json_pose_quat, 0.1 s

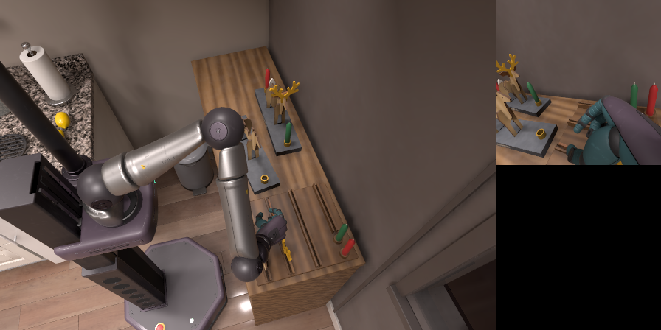R 477 -66 195, -6 76 -65, 99 13 5, 9, tips 15 29 124, 16 63 125, 6 43 73, -10 40 65, -22 39 59. Base. Camera 364 -481 1142, 8 54 -84, 98 -21 -4
{"arm": {"position": [0.477, -0.066, 0.195], "rotation": [0.297, -0.591, -0.690, -0.293], "gripper": 0.009, "thumb": [0.015, 0.029, 0.124], "index": [0.016, 0.063, 0.125], "middle": [0.006, 0.043, 0.073], "ring": [-0.010, 0.040, 0.065], "little": [-0.022, 0.039, 0.059]}, "base": [0.000, 0.000, 0.000]}

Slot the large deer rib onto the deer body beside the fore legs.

{"arm": {"position": [0.465, -0.128, 0.169], "rotation": [0.292, -0.612, -0.678, -0.283], "gripper": 0.002, "thumb": [0.016, 0.035, 0.123], "index": [0.016, 0.057, 0.124], "middle": [0.006, 0.043, 0.071], "ring": [-0.010, 0.040, 0.063], "little": [-0.021, 0.039, 0.057]}}
